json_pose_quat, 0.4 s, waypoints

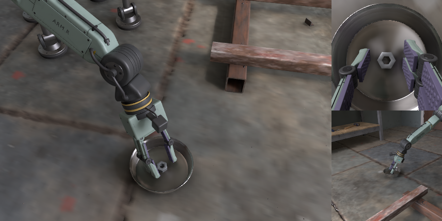R 719 -75 46, 47 5 -88, 10 -99 0, 46. Camera 1040 -246 653, -56 33 -76, 53 85 -2
{"arm": {"position": [0.719, -0.075, 0.046], "rotation": [0.012, -0.968, -0.050, -0.245], "gripper": 0.046}}

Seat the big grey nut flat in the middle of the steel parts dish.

{"arm": {"position": [0.700, -0.077, 0.114], "rotation": [0.013, -0.968, -0.050, -0.245], "gripper": 0.065}}
